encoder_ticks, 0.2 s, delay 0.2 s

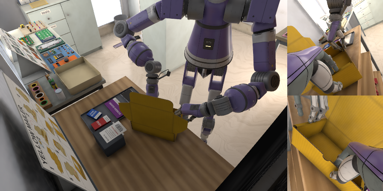R joints 28 66 -58 127 11 -54 64, 334 -212 51, -2 0 -100, 99 17 -2, 0, tips 15 39 124, 21 53 126, 5 51 124, -12 47 121. L joints 40 21 -41 93 74 -67 -57, 392 -38 85, 0 -26 -97, 2 97 -26, 30, tips 15 -24 124, 21 -70 126, 4 -70 126, -13 -70 121. Torso joints 512. Base. Camera 1012 45 883, -64 -30 -71, -35 93 -8
2365,2799,1383,3493,2170,1432,2777,0,15,39,124,21,53,126,5,51,124,-12,47,121,2500,2283,1578,3101,2889,1287,1401,30,15,-24,124,21,-70,126,4,-70,126,-13,-70,121,512,0,0,2048

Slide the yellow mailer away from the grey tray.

2384,2790,1385,3500,2198,1411,2757,0,15,62,114,19,32,116,4,48,123,-11,43,119,2448,2365,1634,3260,2860,1302,1544,30,15,-25,124,21,-70,125,4,-69,125,-13,-70,121,512,0,0,2048
